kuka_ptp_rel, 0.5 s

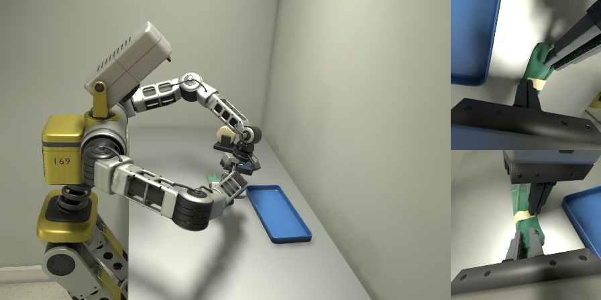R joints 87 45 -101 106 -59 37 -49, 428 -24 31, 1 77 -64, 100 -2 0, 15. L joints 109 7 -127 70 -43 77 144, 458 38 25, -30 -5 -95, -94 -15 31, 1. Torso joints 368. Base. Camera 135 -1322 795, 20 89 -41, 98 -18 9

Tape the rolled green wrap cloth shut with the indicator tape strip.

L: PTP_REL {A1 -1.08, A2 -1.11, A3 -0.14, A4 -3.30, A5 -0.17, A6 1.36, A7 -1.34}
L: GRIP(36.7)
